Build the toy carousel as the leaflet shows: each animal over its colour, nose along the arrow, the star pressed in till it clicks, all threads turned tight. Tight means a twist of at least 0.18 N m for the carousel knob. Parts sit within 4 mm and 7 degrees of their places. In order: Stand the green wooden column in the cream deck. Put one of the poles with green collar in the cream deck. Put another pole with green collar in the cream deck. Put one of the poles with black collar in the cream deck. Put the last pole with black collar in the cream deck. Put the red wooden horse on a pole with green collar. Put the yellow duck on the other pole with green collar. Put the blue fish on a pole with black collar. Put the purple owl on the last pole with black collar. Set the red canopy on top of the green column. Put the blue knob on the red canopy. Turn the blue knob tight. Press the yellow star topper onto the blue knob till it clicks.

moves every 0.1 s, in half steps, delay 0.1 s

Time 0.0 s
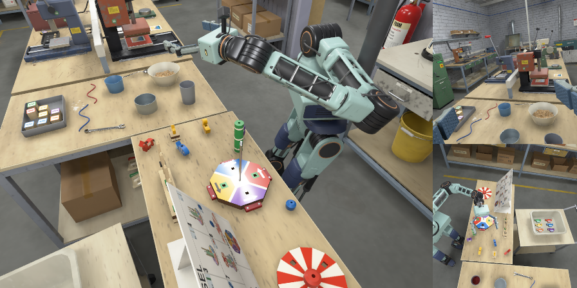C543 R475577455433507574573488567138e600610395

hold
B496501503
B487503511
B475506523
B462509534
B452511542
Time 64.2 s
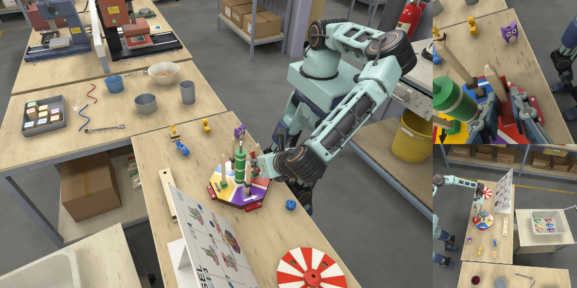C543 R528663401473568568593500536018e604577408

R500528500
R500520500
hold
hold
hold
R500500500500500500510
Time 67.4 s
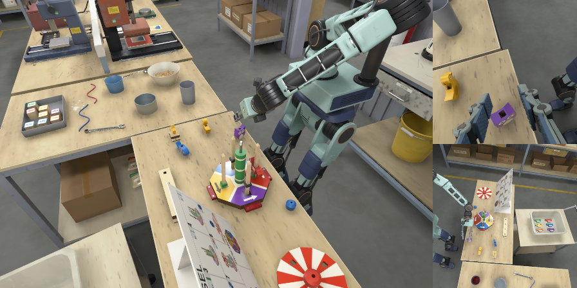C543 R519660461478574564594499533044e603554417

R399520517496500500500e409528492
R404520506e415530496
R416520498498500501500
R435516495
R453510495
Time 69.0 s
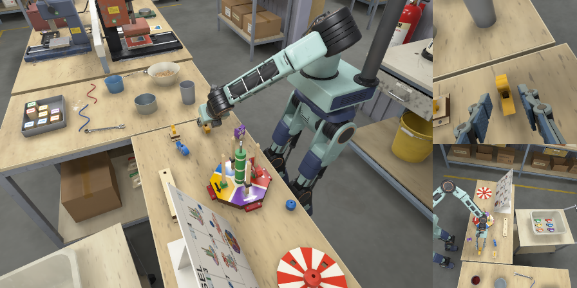C543 R484671466479576562594499533044e570566416

R496528513
R497518508500500500500
R500510504
hold
hold
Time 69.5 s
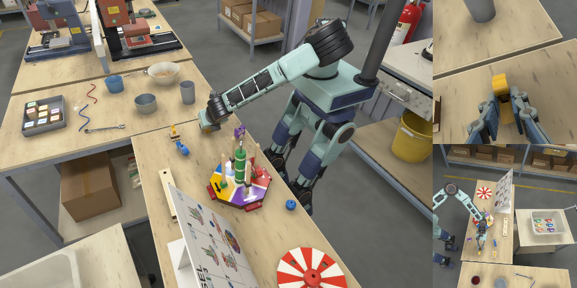C543 R483678470478575562594500533019e567571415

R500478500
R501456497500496500500
R503448487500486500500
R504452478500474500500
R505466470500466500500
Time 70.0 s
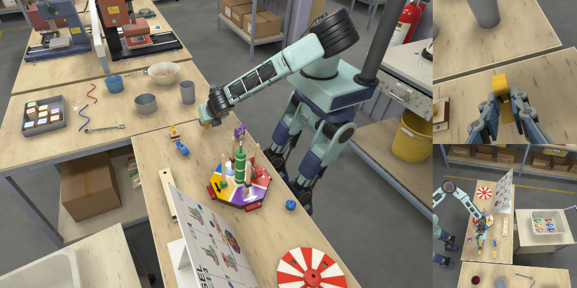C543 R484669468474575560591500540018e573562417

R504474469500462500500
R503478467502462499500e547470503
R504480469502462499500
R506482468500462500500
R506480468500462500500
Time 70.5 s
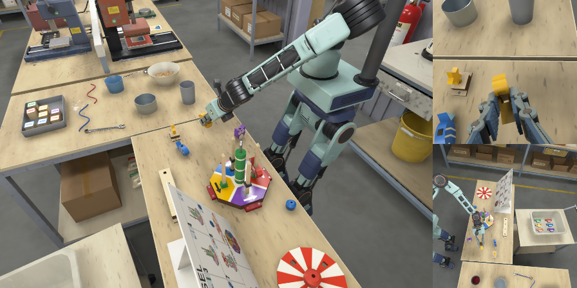C543 R485662459455575548572499570018e584552419

R506480468500462500500
R504480469500464500500
R504480469500464500500
R506480468500462500500
R506480468498462501500
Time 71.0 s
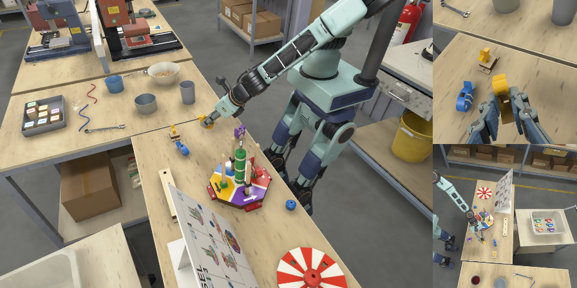C543 R487657451441575529543499590018e591542425

R506480468498464501500
R506480468500462500500
R506480468500462500500
R506478468500462500500
R504478469500462500500
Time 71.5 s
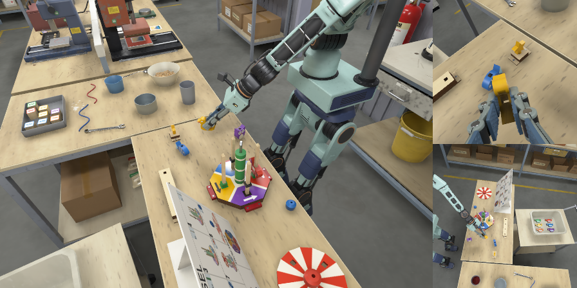C543 R488652442435575506508499600018e593532434

R506480468500462500500
R506480468500462500500
R506478468500462500500e479464551
R506478468498464501500e474464556
R505478466498462501500e471468557
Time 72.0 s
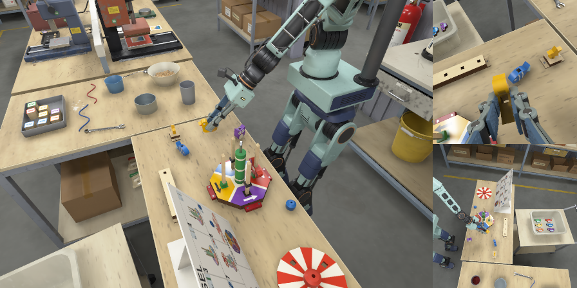C543 R490646433437575483473499596018e588523446

R506480468500462500500
R508480467500462500500
R509478469500462500500
R508478467500462500500
R506478468499462498500
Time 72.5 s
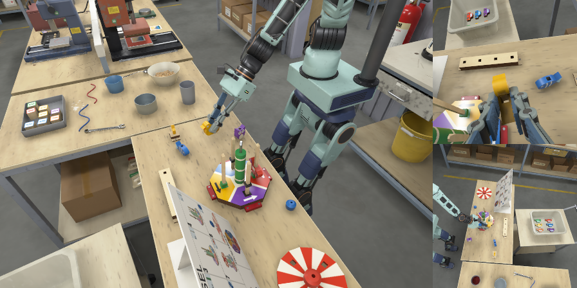C543 R492641425445575464444498583018e582518457

R506480468499462498500
R507480470500462500500
R509480469500462500500
R509480469500462500500
R509480469500462500500
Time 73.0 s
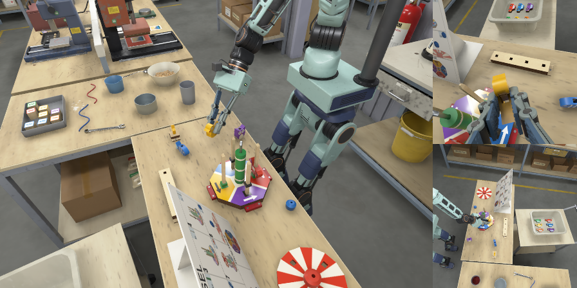C543 R494635416461576447418499558018e576515466

R509480469500460500500
R509482469500460500500
R509482469498462501500
R507484470498462501500
R508484471500462500500e477518476
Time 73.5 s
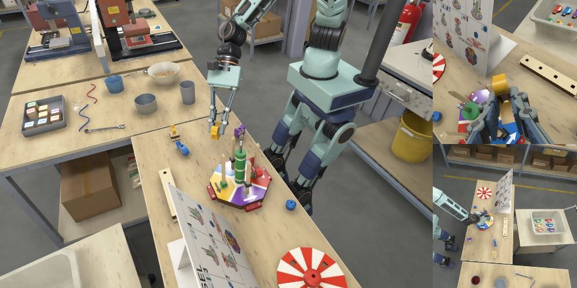C543 R496630407485576436402498521018e570518463

R508488471500464500500
R509490469500462500500
R507492470498462501500
R507494470498462501500
R508496471498466501500
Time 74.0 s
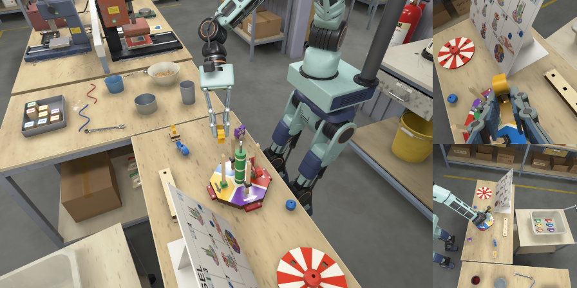C543 R498627399508576435401499485018e563524457

R507500474499468498500
R504516482499478498500
R502530490500488500500
R502528495
R499518498
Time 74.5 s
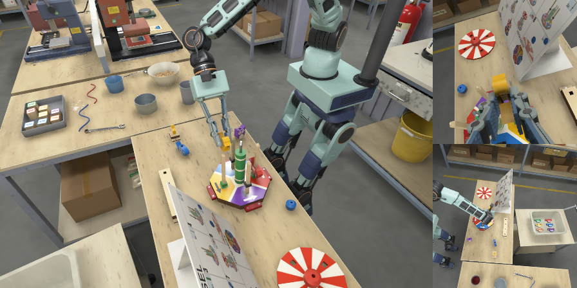C543 R500631393523576439407499464018e556530452

R500510500
hold
hold
hold
hold
R497508504
